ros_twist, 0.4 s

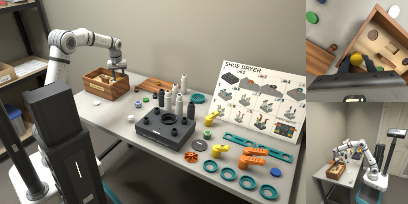R 254 -517 93, 0 0 -100, 59 81 -1, 45. Base. Camera -858 155 752, 64 -54 -55, -67 -74 -4

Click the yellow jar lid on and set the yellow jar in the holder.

twist: {linear: {x: 0.001, y: 0.001, z: 0.006}, angular: {x: 0.00, y: 0.00, z: 0.00}}
gripper: {position: 0.043}
cmd_vel: {linear: {x: 0.000, y: 0.000}, angular: {z: 0.000}}
